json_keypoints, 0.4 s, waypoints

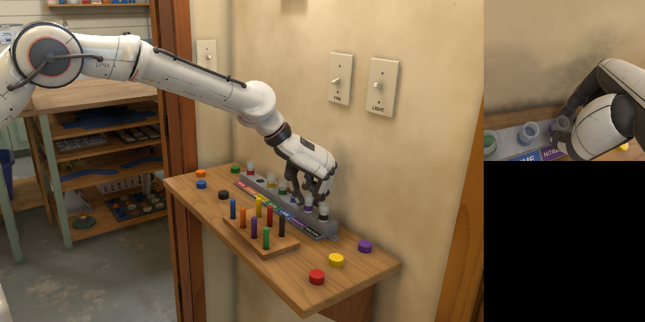R 850 -186 65, 10 10 -99, 69 -73 0, 8, tips 22 45 176, 22 85 178, 9 64 90, -14 60 80, -31 60 72. Camera 161 -786 528, 58 73 -37, 78 -62 -1
{"arm": {"points": [838.5, -197.4, 184.2, 840.6, -175.8, 65.4, 859.6, -195.8, 65.3], "thumb": [21.9, 45.3, 176.3], "index": [22.2, 84.7, 177.9], "middle": [9.4, 63.6, 89.8], "ring": [-14.0, 60.1, 79.5], "little": [-31.0, 59.7, 72.3]}}

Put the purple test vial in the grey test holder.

{"arm": {"points": [838.2, -198.0, 181.8, 840.1, -176.1, 63.0, 859.7, -196.8, 62.9], "thumb": [21.9, 44.3, 176.3], "index": [22.1, 85.9, 178.0], "middle": [9.3, 63.1, 89.9], "ring": [-14.5, 59.8, 79.4], "little": [-30.3, 59.2, 72.7]}}
